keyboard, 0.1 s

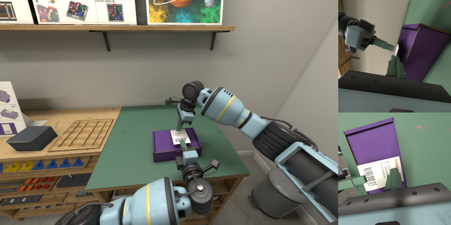R 47 387 436, -24 97 1, -13 -4 99, 0. L 58 395 346, -14 8 99, 2 100 -8, 0. Base. Head -12 34. Camera 486, 0 56 83, 100 0 0

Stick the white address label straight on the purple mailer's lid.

R> f5
